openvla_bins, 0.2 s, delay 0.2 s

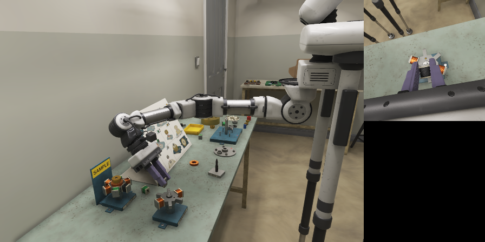R -57 188 767, 62 78 0, -39 30 -87, 21. Base. Camera 551, -4 -95 -31

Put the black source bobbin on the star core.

144 130 122 128 128 128 1 128 128 128
